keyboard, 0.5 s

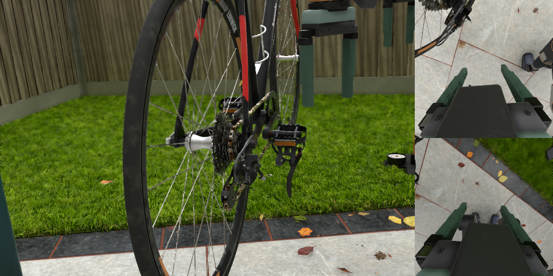R 503 120 1200, 0 100 0, 86 0 52, 80. L 191 153 725, 0 100 0, 86 0 52, 80. Camera 736, -2 28 96, 100 7 0

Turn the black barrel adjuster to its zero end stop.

R> f15 L> f16
